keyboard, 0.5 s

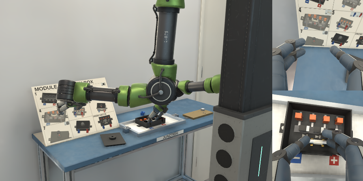R 98 535 1496, -33 82 47, 68 -14 72, 29, tips 0 -24 146, 12 17 146, -12 25 147. L -298 375 1171, -47 58 67, 82 0 57, 50, tips 0 34 146, 12 -33 146, -12 -33 147. Base. Camera 1434, 0 24 97, 100 0 0

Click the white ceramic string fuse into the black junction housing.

R> a1 f3 x15
